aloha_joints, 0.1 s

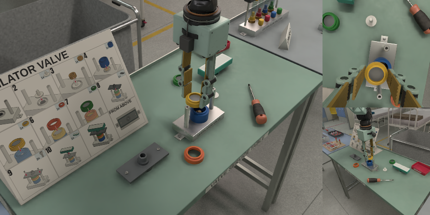R joints -28 51 76 0 53 119, 853 442 111, 0 0 -100, -100 1 0, 55. Torso joints 157. Camera 379 1066 736, 53 -54 -66, -71 -70 0
[-0.492, 0.894, 1.325, 0.001, 0.929, 2.073, 0.31, 0.157]

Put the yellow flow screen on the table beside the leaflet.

[-0.487, 0.969, 1.145, 0.001, 1.030, 2.068, 0.26, 0.156]
